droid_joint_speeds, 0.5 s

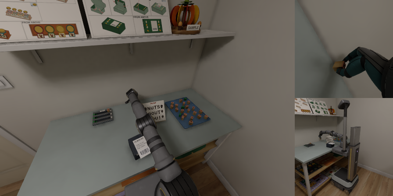R joints -7 71 -18 31 -17 35 12, 758 -50 85, 13 -43 -89, 99 -1 15, 10, tips 12 24 104, 12 56 105, 6 38 52. Torso joints 472. Base. Camera 21 128 677, 74 -28 -62, -36 -93 0

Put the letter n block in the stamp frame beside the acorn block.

[0.00, 0.00, 0.00, -0.01, 0.00, 0.00, 0.00, 1.00, 0.000, 0.000, 0.000, 0.000, 0.000, 0.000, 0.000, 0.000, 0.000, 0.000, 0.000, 0.300, -0.002]
